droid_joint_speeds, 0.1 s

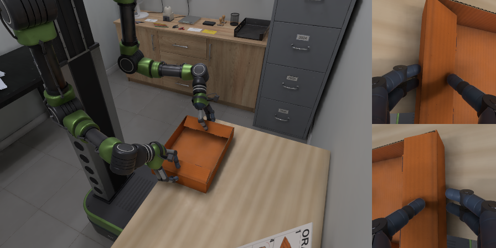R joints 16 -12 105 64 -90 65, 462 -163 868, 43 33 -84, 10 -94 -32, 29, tips 0 -21 143, 12 25 145, -12 25 145. L joints 9 -14 106 57 -80 71, 458 151 846, 41 -22 -89, 0 -97 24, 38, tips 0 28 145, 12 -27 146, -12 -28 147. Torso joints 683. Base. Camera 790 -667 1595, -37 67 -64, 89 45 -4

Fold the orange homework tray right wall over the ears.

[-0.33, -0.06, 0.08, -0.55, 0.34, 0.18, 0.65, 0.000, -0.018, 0.011, 0.000, 0.000, 0.000, 0.000, 0.000, 0.000, 0.42, 0.10, -0.18, 0.69, -0.44, -0.12, 0.82, 0.000, 0.000, 0.000, 0.000, 0.000, 0.000, 0.000, 0.000, 0.000, 0.000, 0.000, 0.000, 0.00]
